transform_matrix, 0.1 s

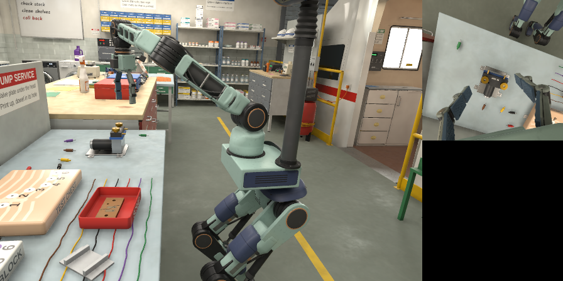R 488 -275 228, -1 -1 -100, -51 86 0, 110. Base. Camera 397 1007 455, -21 -93 -31, -98 21 5
matrix: -0.861 -0.509 -0.010 0.488 -0.509 0.861 -0.006 -0.275 0.012 0.000 -1.000 0.228; gripper: 0.110
base: 0.000 0.000 0.000

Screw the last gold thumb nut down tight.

done
